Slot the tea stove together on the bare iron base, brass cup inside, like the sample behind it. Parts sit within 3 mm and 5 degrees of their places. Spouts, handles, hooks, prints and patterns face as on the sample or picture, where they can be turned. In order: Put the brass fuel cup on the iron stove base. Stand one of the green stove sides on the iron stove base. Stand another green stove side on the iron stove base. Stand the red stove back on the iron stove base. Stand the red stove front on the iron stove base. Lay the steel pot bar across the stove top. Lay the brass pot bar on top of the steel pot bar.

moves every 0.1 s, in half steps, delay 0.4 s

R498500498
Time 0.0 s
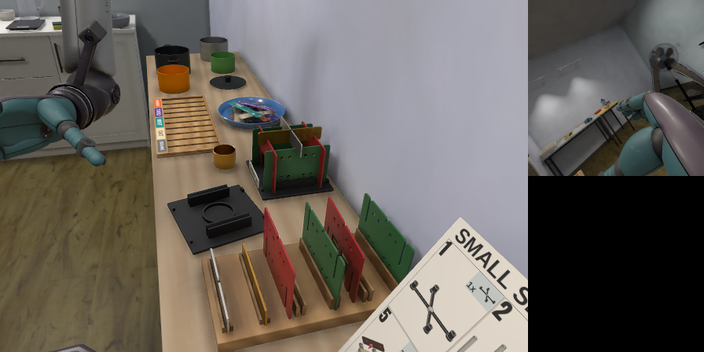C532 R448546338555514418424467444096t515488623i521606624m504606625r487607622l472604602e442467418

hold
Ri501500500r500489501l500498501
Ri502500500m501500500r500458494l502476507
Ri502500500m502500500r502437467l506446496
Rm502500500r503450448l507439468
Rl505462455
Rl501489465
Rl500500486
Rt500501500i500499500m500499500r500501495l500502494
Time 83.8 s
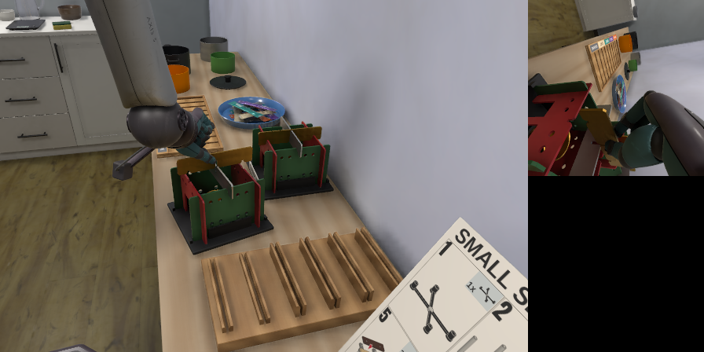C532 R479593421551577538454488588000t515539624i516553626m506545563r490543556l478541551e457468366

R498522500
hold
hold
hold
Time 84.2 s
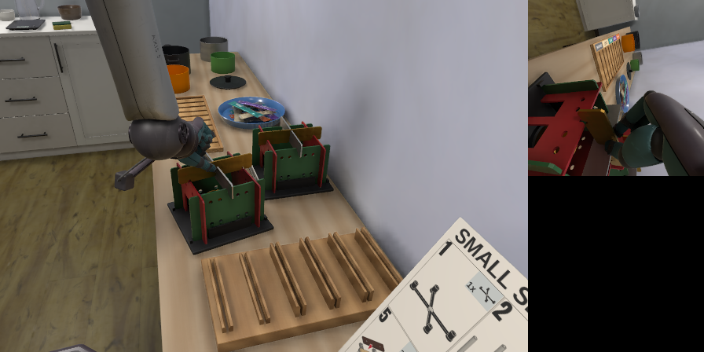C532 R479598421551577538454488588000t515539624i516553626m506545563r490543556l478541551e459472366

Rt502507497i501492497
Rt501502499i501497499
Rt500499500i500501500
R498500498t500497500i500503500
Rt500495500i499505500
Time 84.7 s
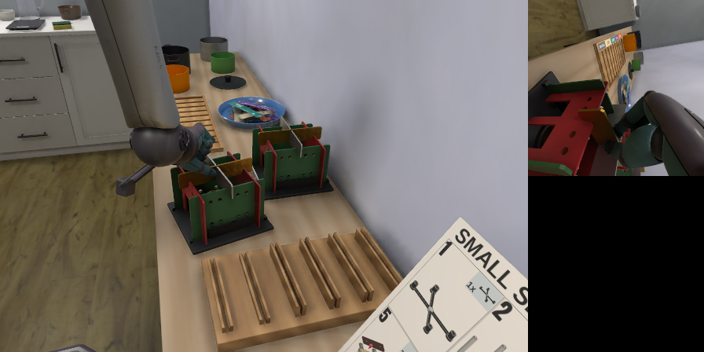C532 R479600421551577538454488588000t515539624i516553626m506545563r490543556l478541551e460475365

Rt500492500i498510499m500500502r500498504l500499502
Rt500496500i499508499m500499507r500499503l500498505
Ri499504500m500499505r500498507l500499504
Rm500498505r500499504
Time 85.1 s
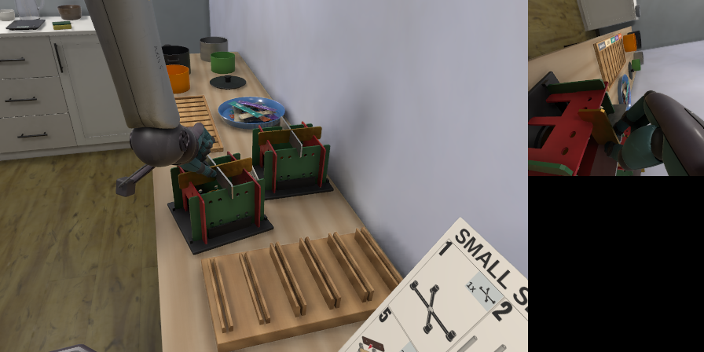C532 R479600421551577538454488588000t515537624i516555626m507545563r490543556l478541551e460475365

Ri500499500m500499504r500500504l501500502
Rr500500502
Rr500500502l500500502
Rm500501502r500500502l500500502
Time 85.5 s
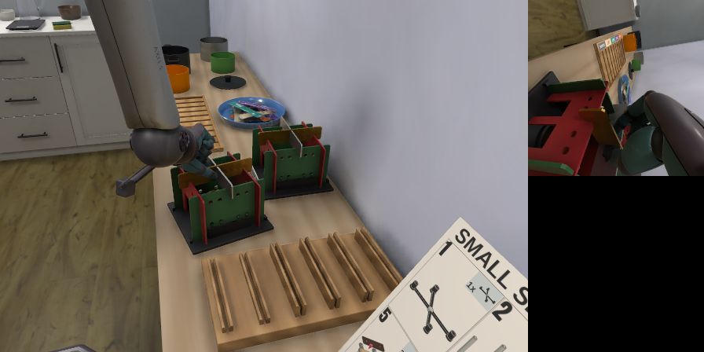C532 R479600420551577538454488588006t515532624i515563625m507543569r490541561l478540556e460475365

Rr500500502
Rr500499501
R498492500l501499501
R498480500
R498460500
R496440499
R489420496
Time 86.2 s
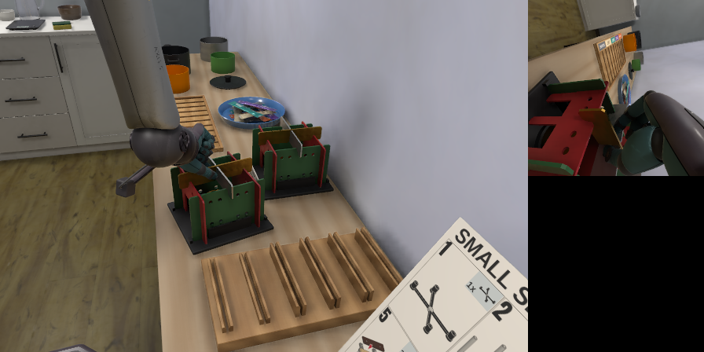C532 R479600421551577538454488588006t515532624i515562625m507543574r490541566l478540559e460475365

R475404490
R457398480t500487500i500513500
R438404471t500482500i500517500
R426418467
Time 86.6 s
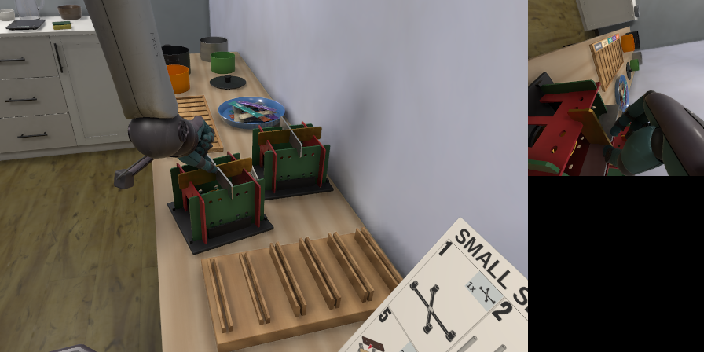C532 R479595420551577537454488588006t515532624i515562625m507543574r490540566l479539560e458470365

R428432468
R438448471
R453462478
R468476486
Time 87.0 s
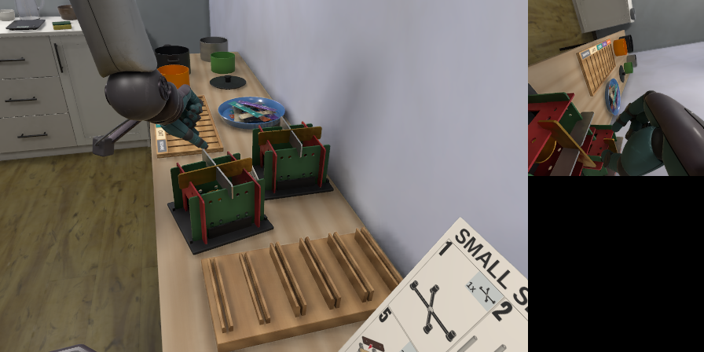C532 R473579418552577537454488588021t515522624i515572625m507543574r490540566l479539560e447454365

hold
R492494497
hold
hold
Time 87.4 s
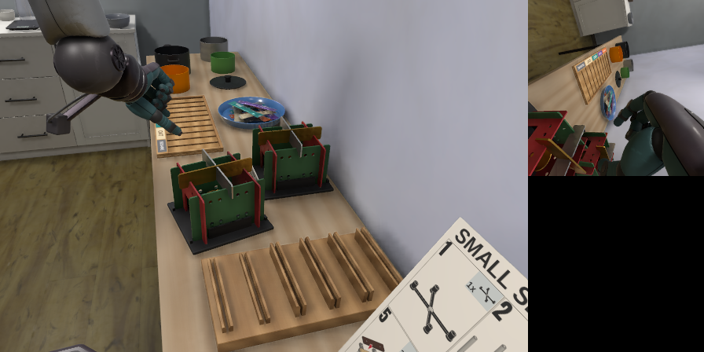C532 R463569413552577537454488588032t515514624i515579625m507543574r490540566l479539560e436444364

hold
hold
hold
hold
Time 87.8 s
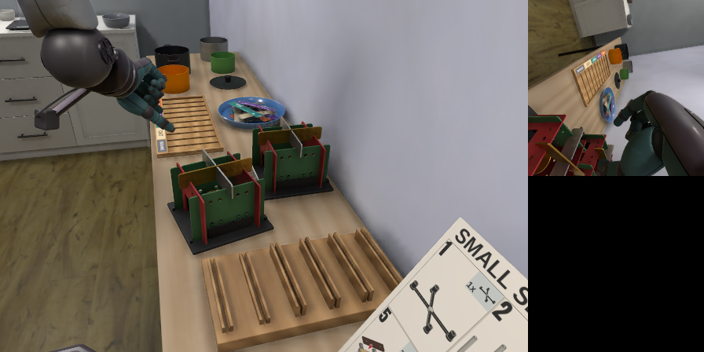C532 R461568412551577538454488588032t515514624i515579625m507543574r490540566l479539560e434443364

hold
hold
hold
hold
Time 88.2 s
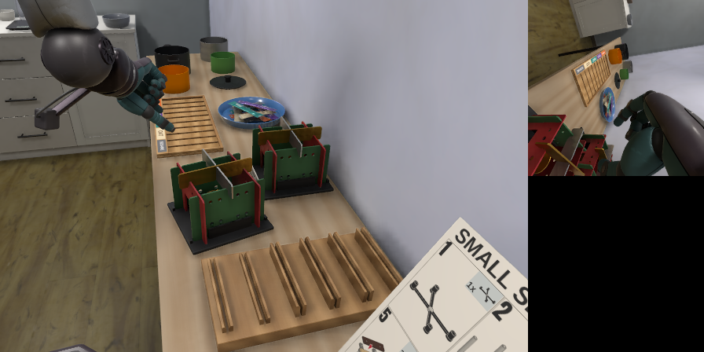C532 R461568412551577538454488588032t515514624i515579625m507543574r490540566l479539560e434443364

hold
hold
hold
hold
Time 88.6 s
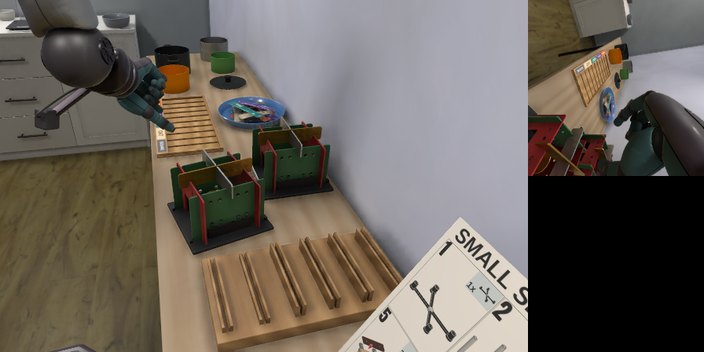C532 R461568412551577538454488588032t515514624i515579625m507543574r490540566l479539560e434443364

done
